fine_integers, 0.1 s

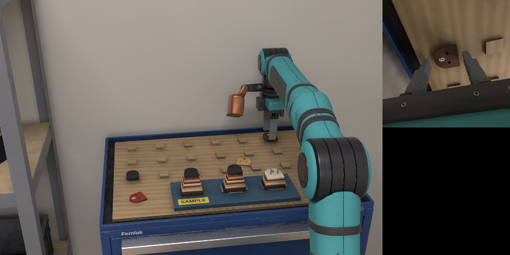R 794 244 39, 0 0 -100, -92 -39 0, 56. Base. Camera -551 118 705, 86 24 -44, 27 -96 -1
79393,24357,3942,26153,-17367,-19,5555,0,0,0

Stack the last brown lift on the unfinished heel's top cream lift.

79355,24350,3007,26189,-17391,-31,5555,4,9,0
